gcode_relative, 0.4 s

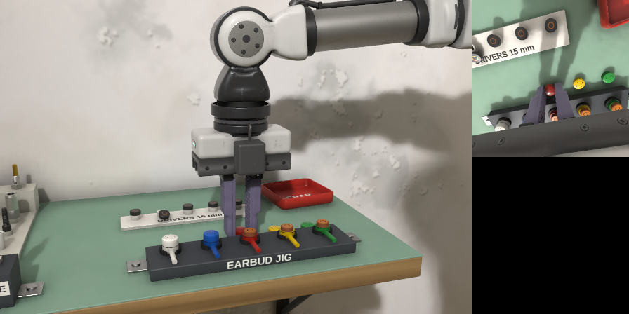R 664 77 18, 0 0 -100, -25 -97 0, 17. Camera 224 342 240, 83 -49 -25, -51 -86 0

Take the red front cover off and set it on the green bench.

G91 G1 X-0.7 Y0.2 Z-1.7 A0.0 B0.0 C0.0 S26.6
